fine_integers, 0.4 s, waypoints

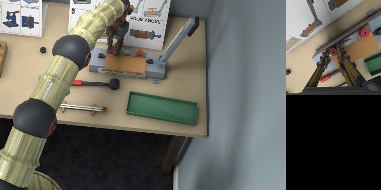R 656 -507 97, 0 1 -100, -79 -62 0, 23. Camera -391 -116 1665, 44 -24 -86, -30 -95 11
65627,-50736,9666,-28231,13713,89,2303

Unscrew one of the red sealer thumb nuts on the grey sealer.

65501,-50729,9724,-28213,13717,102,3319
